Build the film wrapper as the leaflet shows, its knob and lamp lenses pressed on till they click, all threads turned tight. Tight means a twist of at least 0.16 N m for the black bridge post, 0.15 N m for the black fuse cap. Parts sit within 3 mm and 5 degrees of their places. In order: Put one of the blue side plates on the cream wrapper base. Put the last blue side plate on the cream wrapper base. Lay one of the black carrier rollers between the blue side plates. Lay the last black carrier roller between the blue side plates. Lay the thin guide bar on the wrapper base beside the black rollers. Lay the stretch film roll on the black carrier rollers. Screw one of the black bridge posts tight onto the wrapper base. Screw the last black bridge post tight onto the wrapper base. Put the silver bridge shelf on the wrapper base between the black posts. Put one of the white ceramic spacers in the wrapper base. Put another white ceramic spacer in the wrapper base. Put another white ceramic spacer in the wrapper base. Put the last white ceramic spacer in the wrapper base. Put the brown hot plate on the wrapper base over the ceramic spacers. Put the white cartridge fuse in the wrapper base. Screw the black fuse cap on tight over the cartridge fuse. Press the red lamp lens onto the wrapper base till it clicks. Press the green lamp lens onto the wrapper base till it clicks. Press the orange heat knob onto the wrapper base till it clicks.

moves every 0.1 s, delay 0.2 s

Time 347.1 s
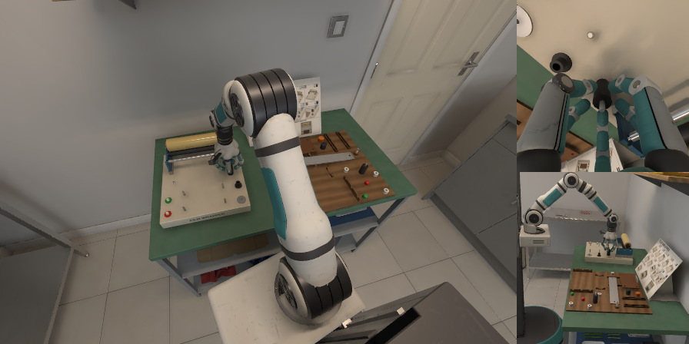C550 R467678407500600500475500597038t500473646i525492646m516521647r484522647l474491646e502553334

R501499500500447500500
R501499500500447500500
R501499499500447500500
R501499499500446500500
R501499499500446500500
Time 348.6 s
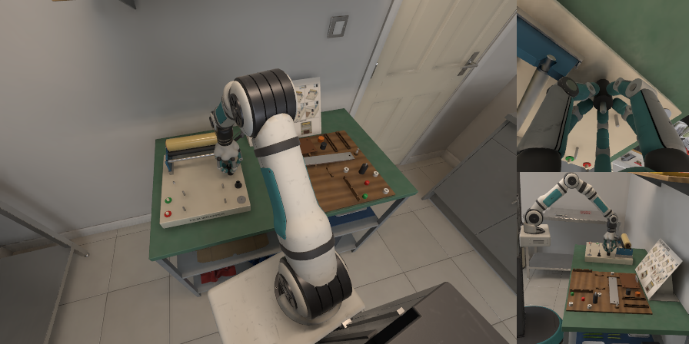C550 R467679407501600500506500400026t500479647i521494647m512517647r488517647l479493646e501554334

Rt500501499i498500499r502497498l501500499
R501500500500502500500t500508497i490503496m495493496r506492495l507503496
R501499500500518500500t500513494i483505491m490486491r511485490l514505491
R501499499500539500500t500515493i480506489m488484489r513482488l518506489
R501499499501551500500t500511495i484505491m491487492r511484490l515504492
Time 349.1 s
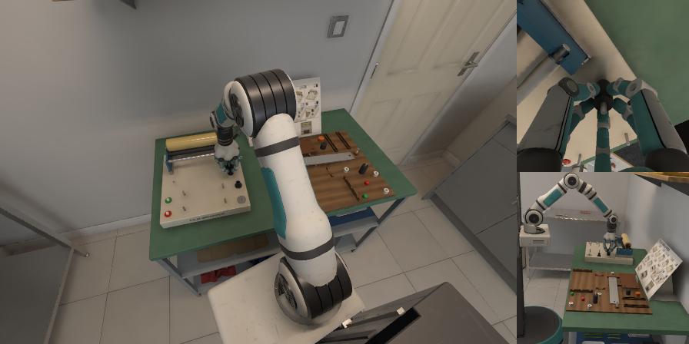C550 R467679407500600500519500402024t500480646i520494647m512517647r489516647l482494647e501554334

R502499499500553500500t500513494i482506490m490486491r511483489l516505491
R501499499500553500500t500515492i480507488m488484489r513481487l518505489
R501499499500554500500i479507487r513481486l519506488
R501498499500554500500
R501498499499553500500
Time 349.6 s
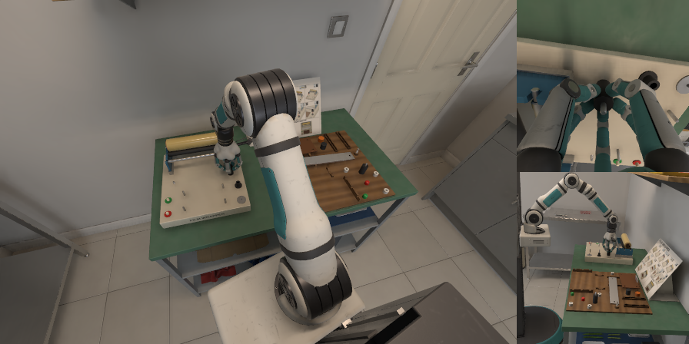C550 R467679407500600500438500421022t500481647i519494646m512516646r489515647l483494646e502554334

R501498499499553500500
R501498499500554500500
R501498499500554500500
R501498499500554500500
R501498499500554500500
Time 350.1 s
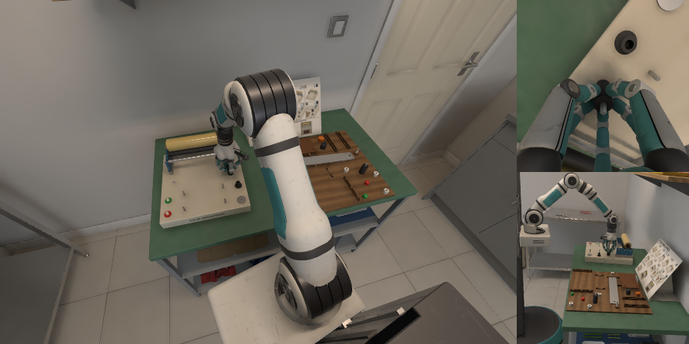C550 R467679407500600500400500509022t500481647i519494646m511516646r489515647l483494646e502554334

R500498499500553500500
R500498499500553500500
R500498499500553500500
R500498499500554500500
R500498499500554500500
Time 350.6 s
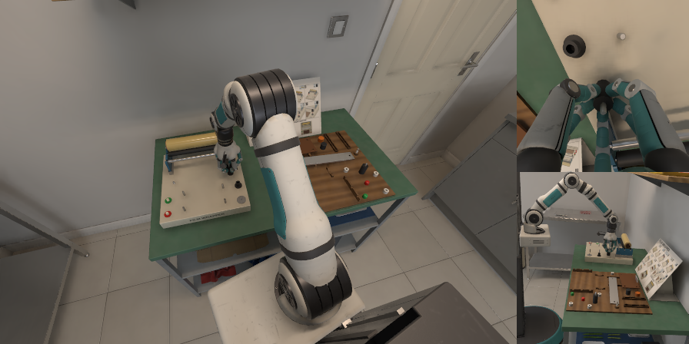C550 R467680407500600500452500588022t500481647i519494646m511516646r489515647l483494646e501554334

R500498499500554501500
R500498499500553501500
R500498500500553500500
R500498500500554500500t500516491i479507488m488485489l519505489
R500498500501554500500
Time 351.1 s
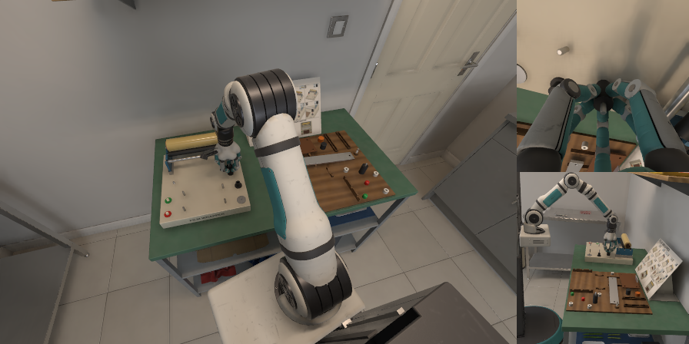C550 R467680406500600500547500588022t500481646i519494646m511516646r489515647l483494646e501554334

R500498500501554500500
R500498500500553500500t500515492i480507488m489485490r513482487l518505490
R500498500500553500500t500507497i490503495m494493496r507491495l509503496
R501498500500554500500t500499500i500499500m500499500r500499500l501500500
R501498500500554500500m501500500r500500499l499500500
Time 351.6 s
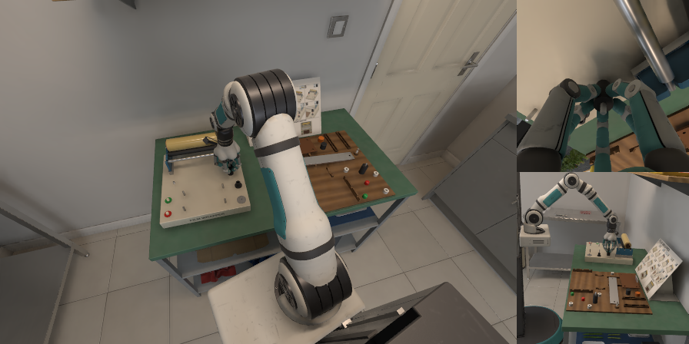C550 R467680407500600500600500510022t500481646i519495646m511516646r489515647l483494646e501554334

R501498500500553500500i501500499m500500499r500500499
R501498500501533500500t500500499i501500499m500501499r500500499l500499499
R501498499501493500500t500499499m500501499r499500499l499499499
R501497499500461500500t500494499i505499500m503504499r497503499l496498499
R501497499500448500500t500494500i505498500m503504500r496505499l495498500
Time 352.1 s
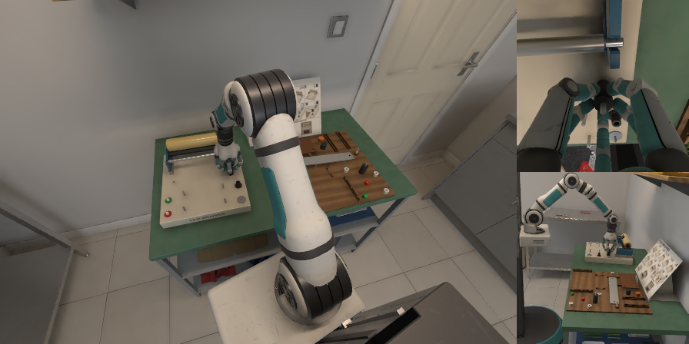C550 R467679407500600500571500430026t500479647i521494646m513518646r488517647l480494647e502554334

R501497500500446500500t500496501
R501498499500446500500i501499500m501501501r499502500
R501498499500447500500
R501499499500447500500
R501499500499446500500
